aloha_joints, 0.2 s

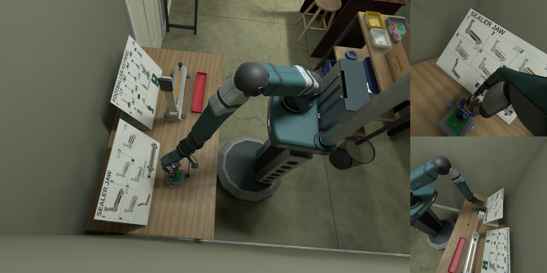R joints -31 54 105 -18 23, 546 329 951, -6 24 -97, 97 23 0, 9, tips 16 29 124, 16 61 126, 7 44 67. Torso joints 816. Base. Camera 422 592 1987, -1 -41 -91, -99 -15 7
[-0.549, 0.945, 1.833, -0.322, 0.405, 0.09, 0.016, 0.029, 0.124, 0.016, 0.061, 0.126, 0.007, 0.044, 0.067, 0.816, 0.000, 0.000, 0.000]

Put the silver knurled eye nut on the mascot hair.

[-0.549, 0.945, 1.834, -0.323, 0.406, 0.13, 0.016, 0.025, 0.125, 0.016, 0.064, 0.126, 0.007, 0.044, 0.067, 0.816, 0.000, 0.000, 0.000]
